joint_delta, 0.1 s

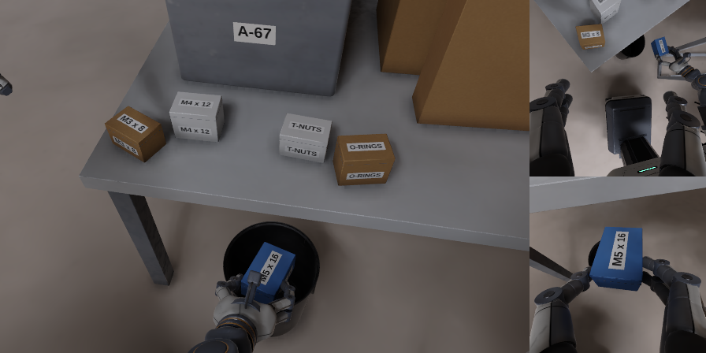R joints 1 62 62 54 -26 20, 642 -92 513, 68 35 -65, 45 -89 -1, 61, tips 0 -40 145, 12 39 147, -12 37 146. L joints 20 117 42 18 -105 72, 504 261 874, 27 -21 -94, -9 -98 20, 126, tips 0 75 145, 12 -74 147, -12 -74 147. Torso joints 388. Camera 433 -297 1193, 45 43 -78, 69 -73 0

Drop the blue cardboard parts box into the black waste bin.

R503464540551520445485t500518497i500483498m500486498
